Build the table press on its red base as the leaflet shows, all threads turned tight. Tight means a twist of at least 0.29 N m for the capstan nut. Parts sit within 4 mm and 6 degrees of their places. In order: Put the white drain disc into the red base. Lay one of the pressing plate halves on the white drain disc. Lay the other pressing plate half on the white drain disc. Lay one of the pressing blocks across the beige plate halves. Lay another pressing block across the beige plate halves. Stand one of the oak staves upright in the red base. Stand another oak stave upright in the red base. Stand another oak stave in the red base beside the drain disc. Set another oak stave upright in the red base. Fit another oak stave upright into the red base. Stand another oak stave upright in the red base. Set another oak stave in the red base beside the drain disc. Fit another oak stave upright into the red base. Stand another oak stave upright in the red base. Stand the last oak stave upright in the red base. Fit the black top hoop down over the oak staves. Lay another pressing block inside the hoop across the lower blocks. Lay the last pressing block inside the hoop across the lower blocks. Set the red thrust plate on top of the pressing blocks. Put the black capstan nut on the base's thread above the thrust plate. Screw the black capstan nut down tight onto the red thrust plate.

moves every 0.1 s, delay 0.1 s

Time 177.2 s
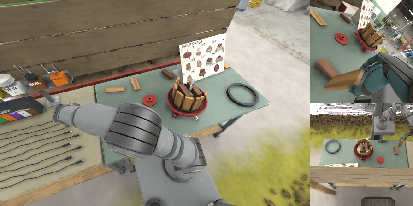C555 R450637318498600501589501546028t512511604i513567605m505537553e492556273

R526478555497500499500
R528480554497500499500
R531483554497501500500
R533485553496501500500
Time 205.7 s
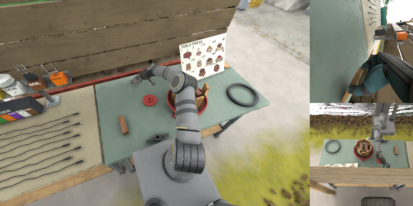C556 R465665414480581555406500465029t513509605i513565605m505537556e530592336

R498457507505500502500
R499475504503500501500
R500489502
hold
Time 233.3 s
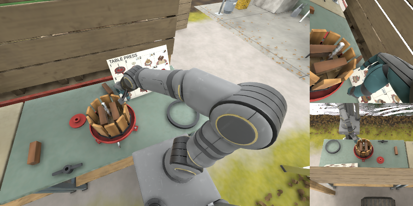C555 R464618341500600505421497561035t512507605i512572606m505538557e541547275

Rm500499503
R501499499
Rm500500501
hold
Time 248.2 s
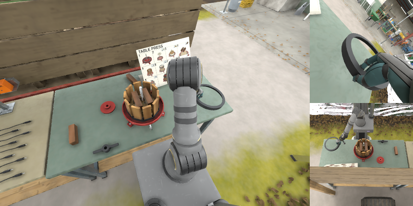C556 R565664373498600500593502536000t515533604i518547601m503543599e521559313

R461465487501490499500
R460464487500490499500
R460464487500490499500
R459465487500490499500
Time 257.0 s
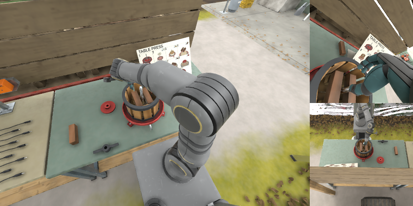C555 R473619363503600502507497600041t512513604i520566605m505566605e522546280

R500517541499477501500
R500520540499477501500
R500521538499478501500
R500519532499481502500
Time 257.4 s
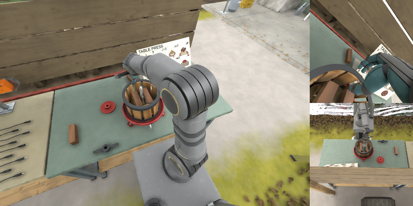C555 R472626378502600501478500598041t512513604i520566605m505566605e517548289

R500515525500485502500
R500509515500491501500
hold
hold
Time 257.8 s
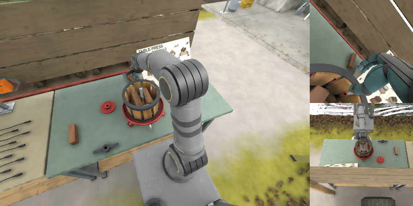C555 R472631386500600500462500592041t512513604i520566605m505566605e516551298

hold
R501505500
R501511500
R500517500
R500518500
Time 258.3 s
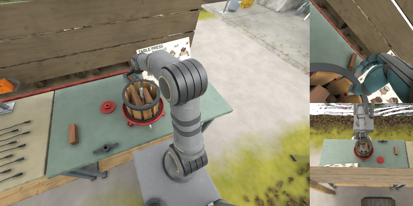C555 R472633386500600500462500592041t512513604i520566605m505566605e516552299

R500517500
R501513500
R501508500
hold
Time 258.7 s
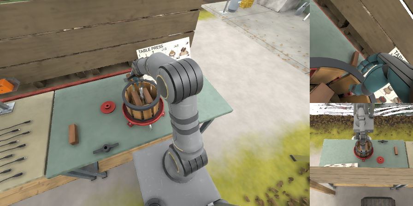C555 R472639386500600500462500592041t512513604i520566605m505566605e515553301

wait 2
Rt500503500i500498500m501498500
Rt500505500i500495500m501496500
hold
Rt500504500i500496500m500496500
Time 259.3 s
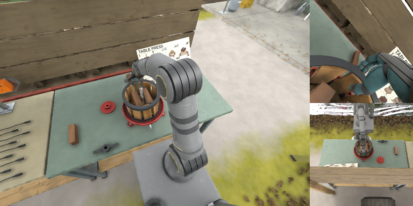C555 R472640386500600500462500592037t512515604i520564605m506565605e515553302

Rt500504500i500496500m500496500
Rt500504500i500496500m500496500
Rt500504500i500496500m500496500
Rt500504500i500496500m500496500
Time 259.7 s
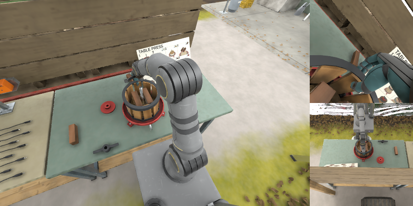C555 R472640386500600500462500592027t512519604i520559605m506560605e515553302

Rt500504500i500496500m500496500
Rt500504500i500496500m500496500
Rt500499500i500496500m500496500
Rt500499500i500501500m500496500
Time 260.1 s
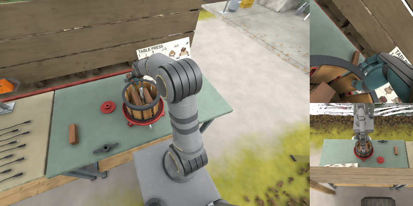C555 R472640386500600500462500592020t513523605i520555605m506555605e515553302

Rm500496500
Rm500496500
Rt500504499i500497500m500499500
Rt501510498i499494499m499498499
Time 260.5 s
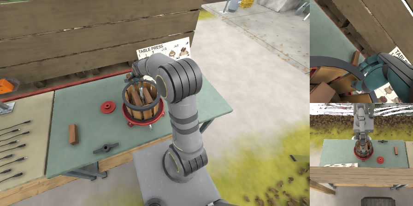C555 R472640386500600500462500592019t512521605i520555605m506552605e515553302

Rt501515496i499492498m499496497
Rt501515496i499493498m499494497
Rt501514496i499493498m500492497
hold
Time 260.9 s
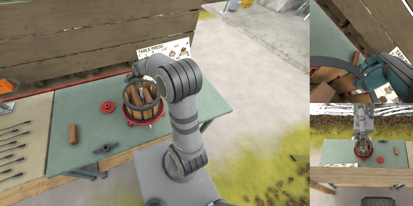C555 R472640385500600500462500592013t513526604i520551605m505551604e515553302

hold
Rt501514495
hold
hold
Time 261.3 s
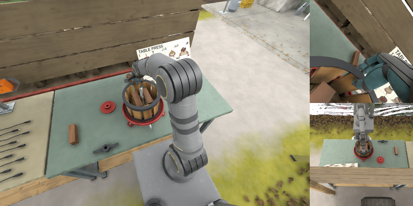C555 R472640385500600500462500592012t513525604i520551605m506550605e515553302

hold
Rt501514496
hold
hold
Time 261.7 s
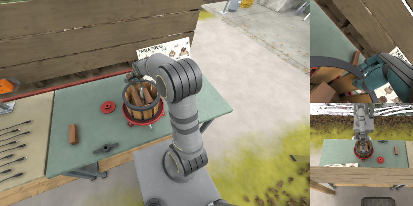C555 R472640386500600500462500592012t513525604i520551605m506550605e515553302

hold
hold
hold
hold
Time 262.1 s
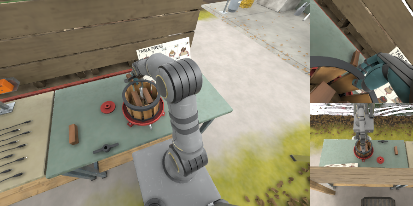C555 R472640386500600500462500592012t513525604i520551605m506550605e515553302

hold
hold
hold
hold
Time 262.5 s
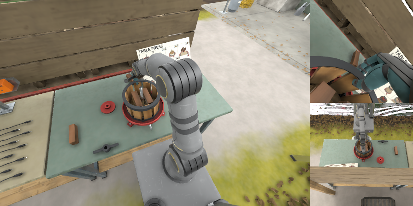C555 R472640386500600500462500592012t513525604i520551605m506550605e515553302

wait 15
R500498501
R500496501
hold
hold
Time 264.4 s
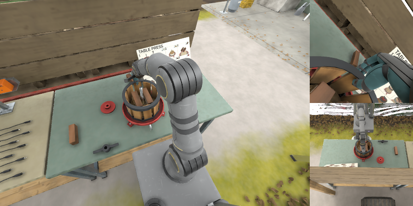C555 R472640385500600500462500592012t513525604i520551605m506551605e515553302

R501497498m499493497
R502498497
hold
hold
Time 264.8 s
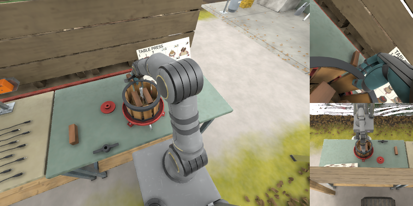C555 R472639385500600500462500592012t513525604i520551605m505551605e515553301

R501501500t500514496
R501502500
R501502500
hold
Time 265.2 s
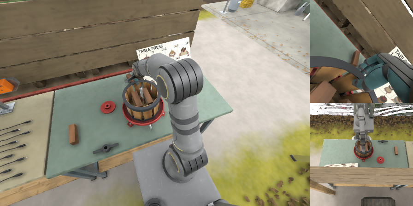C555 R472640385500600501462500592012t512526604i520551605m505551605e515553301

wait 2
Rt500511497i499495499m500495498
Rt500504499i500498499m500498499
Rt500499500i500501500m500501500
Rt500499500m500501500
Rt500498500i500502500m500502500
Rt500498500i500503500m500502500
